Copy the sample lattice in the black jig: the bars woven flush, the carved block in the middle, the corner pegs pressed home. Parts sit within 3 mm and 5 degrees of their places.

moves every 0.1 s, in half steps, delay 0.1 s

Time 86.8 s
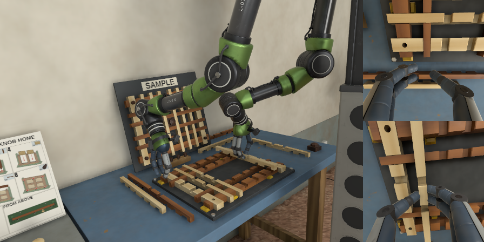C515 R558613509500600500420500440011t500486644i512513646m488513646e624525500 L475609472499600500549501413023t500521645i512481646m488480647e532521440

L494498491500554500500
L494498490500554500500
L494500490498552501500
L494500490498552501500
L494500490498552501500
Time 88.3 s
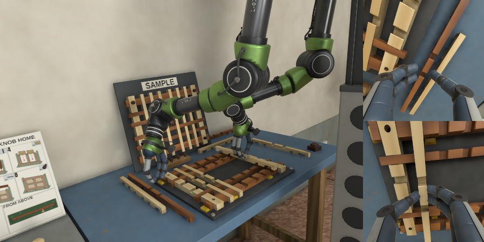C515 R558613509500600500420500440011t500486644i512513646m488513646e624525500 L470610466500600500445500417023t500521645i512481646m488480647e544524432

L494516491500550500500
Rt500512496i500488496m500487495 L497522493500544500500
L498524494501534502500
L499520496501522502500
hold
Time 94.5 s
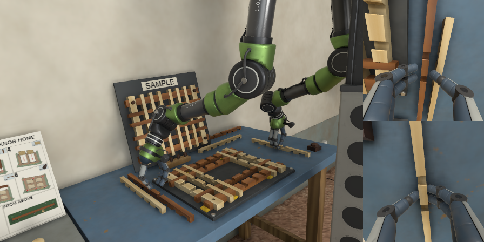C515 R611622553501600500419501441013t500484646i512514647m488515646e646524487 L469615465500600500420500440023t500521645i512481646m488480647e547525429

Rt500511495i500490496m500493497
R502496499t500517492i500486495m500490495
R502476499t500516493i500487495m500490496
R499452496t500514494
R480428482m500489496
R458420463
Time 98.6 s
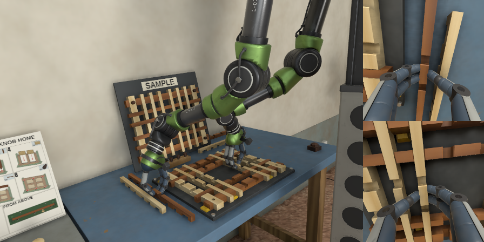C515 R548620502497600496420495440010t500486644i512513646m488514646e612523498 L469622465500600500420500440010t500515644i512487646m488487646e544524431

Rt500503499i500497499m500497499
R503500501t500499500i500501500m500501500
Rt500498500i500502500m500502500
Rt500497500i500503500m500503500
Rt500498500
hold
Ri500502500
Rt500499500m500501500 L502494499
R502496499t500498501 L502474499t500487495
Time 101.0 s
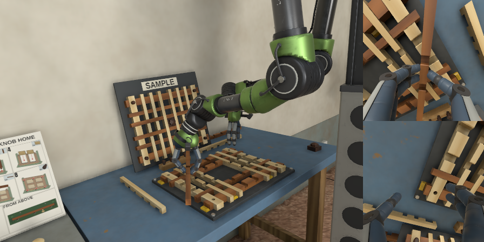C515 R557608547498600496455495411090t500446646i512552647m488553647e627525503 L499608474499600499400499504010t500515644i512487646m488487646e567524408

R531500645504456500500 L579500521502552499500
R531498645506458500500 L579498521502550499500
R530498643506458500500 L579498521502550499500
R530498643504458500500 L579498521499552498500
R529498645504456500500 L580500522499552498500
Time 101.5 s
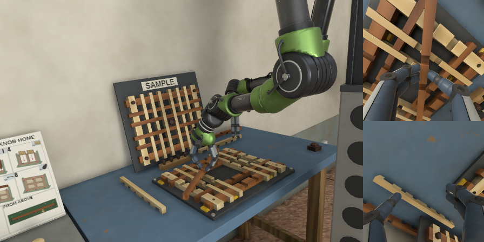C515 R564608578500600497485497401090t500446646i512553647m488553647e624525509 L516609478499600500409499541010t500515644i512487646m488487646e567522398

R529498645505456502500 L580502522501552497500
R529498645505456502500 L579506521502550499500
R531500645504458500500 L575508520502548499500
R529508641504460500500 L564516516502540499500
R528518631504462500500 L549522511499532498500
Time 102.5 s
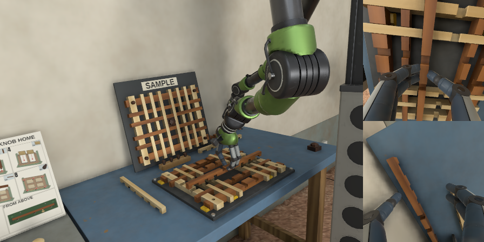C515 R574615625500600499533499406090t500446646i512553647m488553647e612511544 L537612485500600500439500579010t500515644i512487646m488487646e560521393

hold
hold
hold
hold
hold
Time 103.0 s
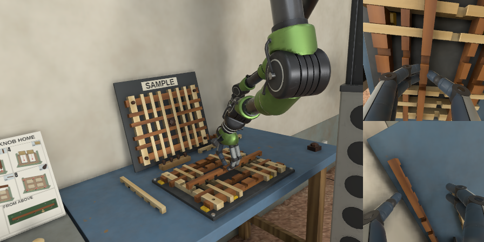C515 R574616626500600500534500406090t500446646i512553647m488553647e612510546 L538612484500600500439500580010t500515644i512487646m488487646e560520393

hold
R500496496 Li500512495m500514494
hold
hold
hold
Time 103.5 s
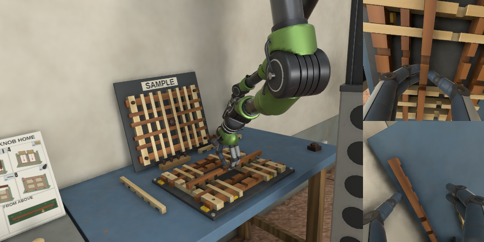C515 R574616626500600500534500406090t500446646i512553647m488553647e612511545 L538612485500600500439500580010t500515645i512487646m488487646e560520393

hold
L501506497497502497500
L500512496493502494500
L499516496494502491500
L499520498
L500522500
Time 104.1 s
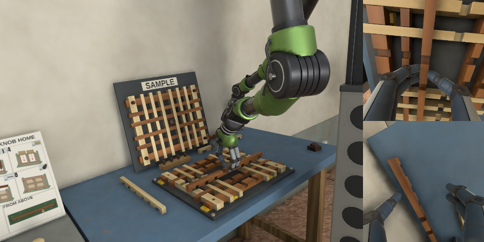C515 R574616626500600500534500406090t500446646i512553647m488553647e612511545 L538614484503600498440504580010t500515645i512487646m488487646e561521394

L502524499
L501524497
L501522497t500488496
L501516497
hold
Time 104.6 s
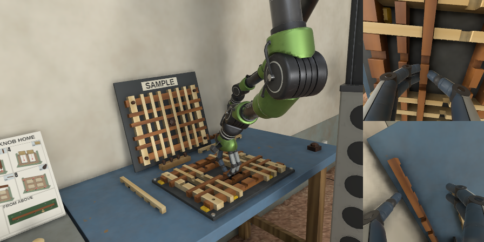C515 R574616626500600500534500406090t500446646i512553647m488553647e612511545 L538619484504600497440504580010t500515645i512487646m488488646e561522396

hold
hold
hold
R500478500 Lt500493498i500506498m500507498
R500458500 L500500500t500501500i500501500m500501500
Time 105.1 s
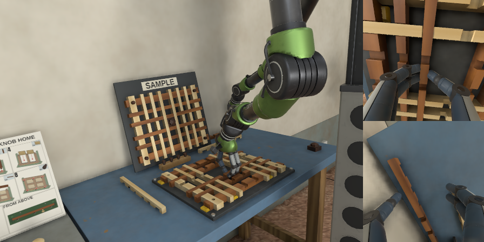C515 R574616626500600500534500406090t500446646i512553647m488553647e612511545 L538620484504600498440504580010t500515645i512488646m488488646e561522397

R501442497 L500498500t500502500i500499500m500499500
R501440497 L499492498t500503500i500497500m500497500
R500456496 L499474498t500503500
R501474497 L492454497500496500500t500499500i500500499m500500499
L471442492498484501500t500502500i500497500m500496500
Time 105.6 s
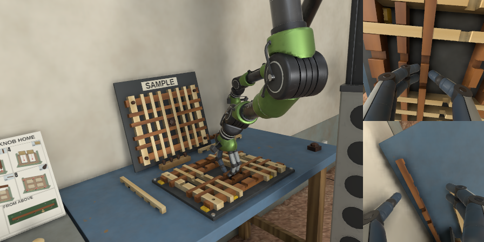C515 R574606626500600500534500406090t500446646i512553647m488553647e615515539 L537618484504600498440504580017t500519645i512484646m488485646e561522396

L445442487499470503500i500496500m500496500
L426456482499458503500i500496501
L415470480501452502500m500497500
L410482479501450502500t500501500
L408490480499450503500i500499500
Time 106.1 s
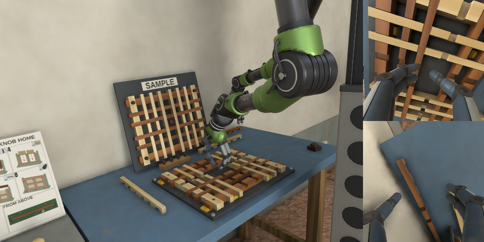C515 R574606626500600500534500406090t500446646i512553647m488553647e616515538 L527609482504600498426504567022t500520645i512481646m488481646e565521396

L406494479499450503500
L406496479499450503500
L406496479499450503500
L408496480499450503500
L408496480499448503500
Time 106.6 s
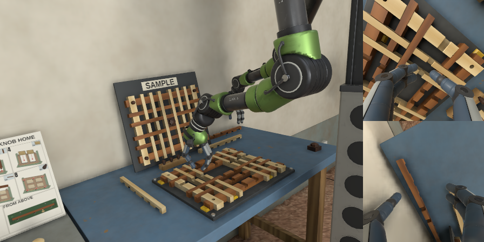C515 R574606626500600500534500406090t500446646i512553647m488553647e616515538 L507608479504600499407504535024t500521645i512480646m488480646e568523404

L408494480500448504500
L408494478499448503500
L408494478499450503500
L406496479499450503500
L408496480499450503500
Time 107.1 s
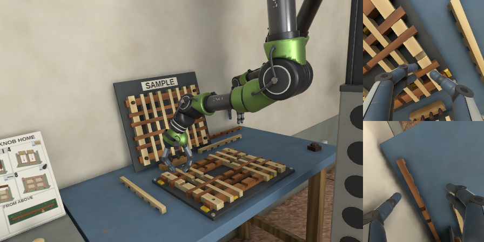C515 R574606626500600500534500406090t500446646i512553647m488553647e616515538 L489607475503600500400503501024t500521645i512480646m488480646e564525415

L408496480497450503500
L408494480499450503500
L408494478499450503500
L408494478499450503500
L410494479499450503500
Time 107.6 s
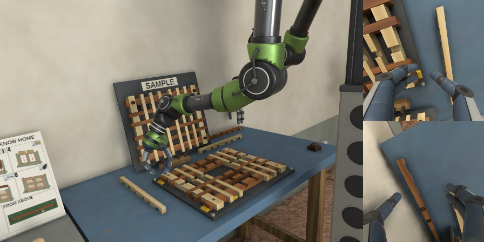C515 R574606626500600500534500406090t500446646i512553647m488553647e616515538 L471606472502600501406502467024t500521645i512480646m488480646e553526425

L413494480499452503500
L427494484499460503500
L441496487499468503500
L464498490498480501500
hold
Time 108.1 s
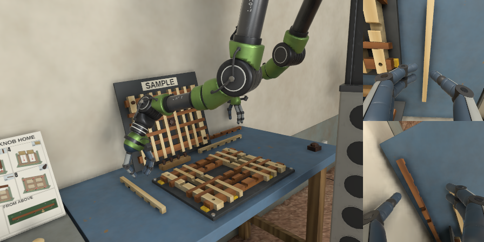C515 R574606626500600500534500406090t500446646i512553647m488553647e616515538 L455606469500600501418501442024t500521645i512480646m488480646e540524433

hold
hold
hold
hold
R499508498e497508503 L502508499e498510501
R499526498e497526503 L502526499e498526501
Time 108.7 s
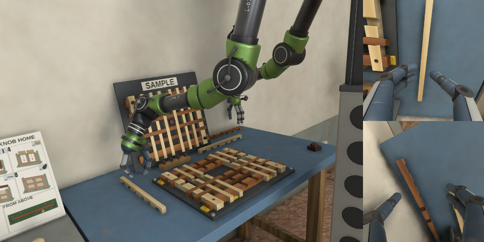C515 R574606626500600500534500406090t500446646i512553647m488553647e616516538 L454606468500600500420500440024t500521645i512480646m488480646e537523435

R501544497e497542503 L502544499e498544501
R502552499e499552503 L501552497e498554501
R502548499e499552503 L499548498e498552501
R502532499e499536503 L499532498e498538501
R501516497
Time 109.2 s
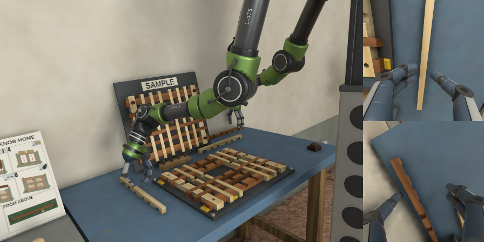C515 R574613626500600500534500406090t500446646i512553647m488553647e616523538 L454613468500600500420500440024t500521645i512480646m488480646e537531435

hold
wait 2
L502500499
hold
hold
R501508502
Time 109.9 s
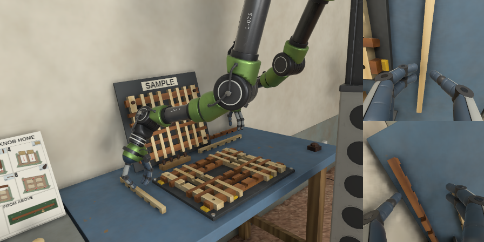C515 R574616626500600500534500406090t500446646i512553647m488553647e616526538 L454615468500600500420500440024t500521645i512480646m488480646e537533435

R498520507
R497532508
R498536505502498499500
R503532497
R509526484
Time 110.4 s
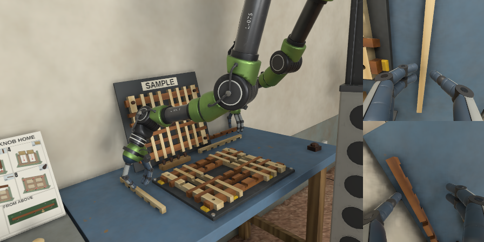C515 R573620627500600500534500406090t500446646i512553647m488553647e614523542 L454616468500600500420500440024t500521645i512480646m488480646e537533435

R516516470500500500500
R524508456
R527502449
R530500445
R530498445
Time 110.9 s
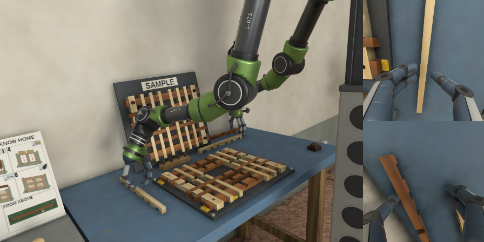C515 R576623623500600500534500406090t500446646i512553647m488553647e616526537 L454616469500600500420500440024t500521645i512480646m488480646e537533435

R528498450t500501500i500499500m500499500
R521486462t500510500i500491500m500491500
R512470480t500512500i500489500m500489500
R499458492t500511500i500489500m500489500
R486454497t500512500i500488500m500488500
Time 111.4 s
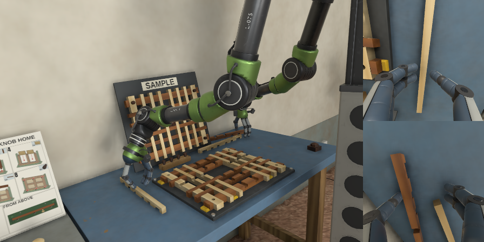C515 R581622613500600500534500406077t500453646i512546647m488547647e622531525 L454616468500600500420500440024t500521645i512480646m488480646e537533435

R469462497t500512500i500488500m500488500
R455476494t500512500i500488500m500488500
R445486491t500512500i500488500m500488500
R439494487t500512500i500488500m500488500
R437496488500502500500t500503499i500497499m500497499
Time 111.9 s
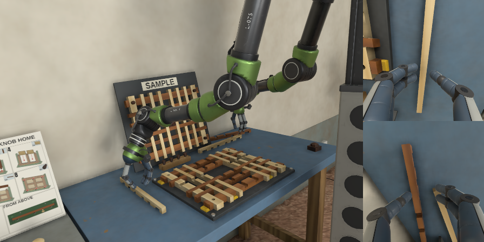C515 R575616612500600500534500406044t500469646i512530647m488530647e621531525 L454616468500600500420500440024t500521645i512480646m488480646e537533435

R437498488t500502500i500498500m500498500
R437498486t500502499i500498499m500498499
R437498488t500510498i500493499m500493499
R438498485t500501500i500499500m500499500
R437498488t500501500i500499500m500499500
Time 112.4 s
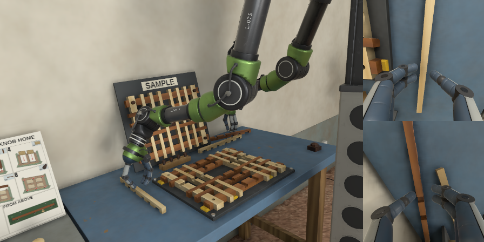C515 R562615610501600500533500406028t500477645i512523646m488523646e615529528 L454616469500600500420500440024t500521645i512480646m488480646e537533435

R439498487t500505499i500495499m500495499
R442498488t500499500i500501500m500501500
R455498490t500504499i500497499m500497499
Rt500498501i500501501m500501501
Rt500503500i500497500m500497500
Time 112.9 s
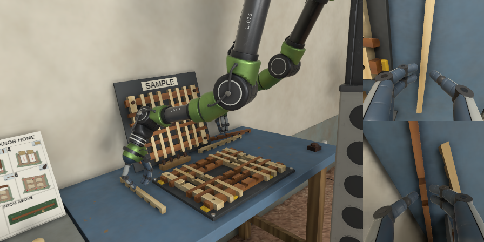C515 R551615609501600500534500406022t500481644i512520646m488520646e608526531 L454616468500600500420500440024t500521645i512480646m488480646e537533435

Rt500507498i500495499m500495499
Rt500498501i500500501m500500501
Ri500502501
Rm500503501
R502508499500498500500
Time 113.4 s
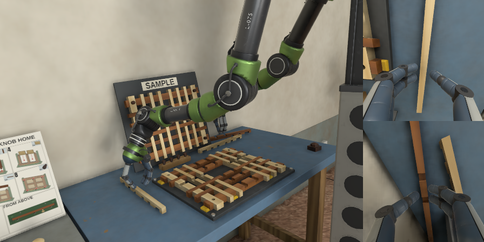C515 R549615608501600500534500406020t500481645i512518646m488519647e607526531 L454616468500600500420500440024t500521645i512480646m488480646e537533435

R502524499500494500500t500502500i500498500m500498500
R504536499t500505500i500495500m500495500
R503542497500494500500
R503534497t500505500i500495500m500495500
Rt500505500i500495500m500495500
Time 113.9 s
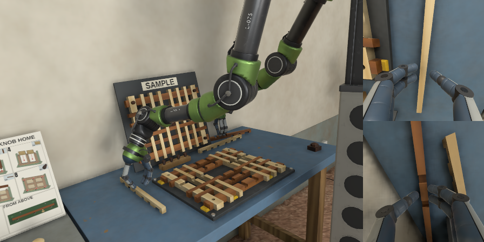C515 R549619608501600500536500407018t500482646i512517647m488517647e606524534 L454616468500600500420500440024t500521645i512480646m488480646e537533435

R502506499501500502500t500501500i500499500m500499500
Rt500506497i500495498m500495498
Rt500512494i500490495m500490495
Rt500516492i500487494m500487494
Rt500515493i500488495m500488495
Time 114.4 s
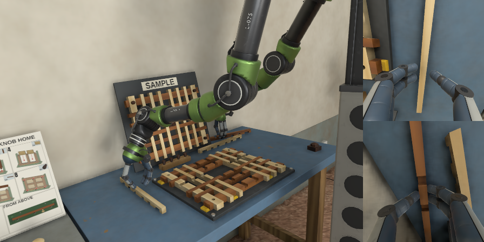C515 R549622608500600500537500407012t500485645i512514647m488515647e605524535 L454616468500600500420500440024t500521645i512480646m488480646e537533435

Rt500514494
R506496500
R520486503500502500500
R540476504500508500500
R566468504500514500500
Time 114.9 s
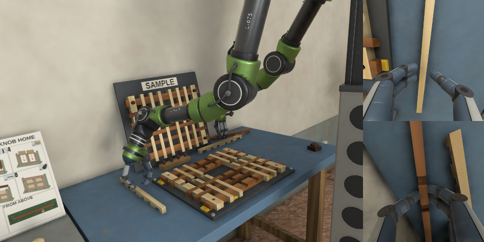C515 R550622608500600500536500407010t500486644i512514646m488514646e605524534 L454616468500600500420500440024t500521645i512480646m488480646e537533435

R586468501500520500500
R598470494500524500500
R602474486500528500500
R602478475500530500500
R595480469500530500500
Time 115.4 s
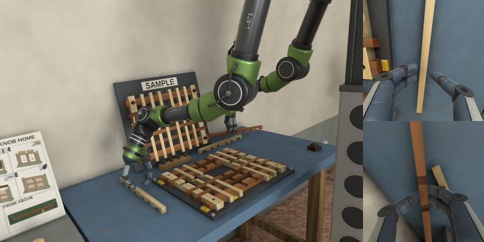C515 R565617608500600500524500403010t500486644i512514646m488514646e617530525 L454616468500600500420500440024t500521645i512480646m488480646e537533435

R581484466499526498500
R566482466499520498500
R548470468499508498500
R537460464500496500500
R530464439500480500500
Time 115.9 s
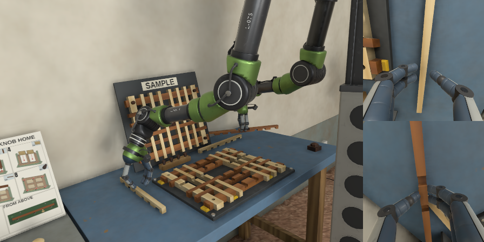C515 R580613602500600500508500400010t500486644i512514646m488514646e626534514 L454616468500600500420500440024t500521645i512480646m488480646e537533435

R523476410500470500500
R497488383500468500500
R471492372500472500500
R450496367500476500500
R439498367500478500500
